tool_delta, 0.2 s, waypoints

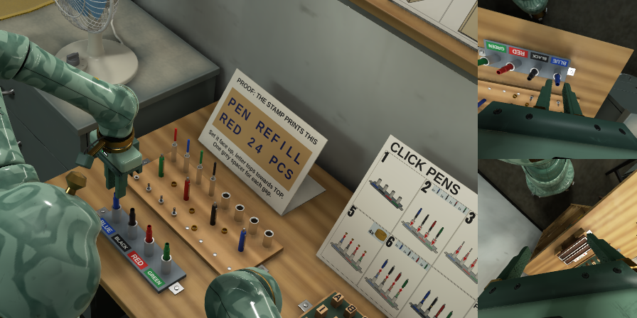R 79 915 511, 0 100 0, -21 0 98, 110. L -140 1048 1019, -1 100 0, -67 0 74, 22. Base. Camera 1159, 7 68 73, 99 -10 0

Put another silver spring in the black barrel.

R500500500 L500500500500500500500 B500500500
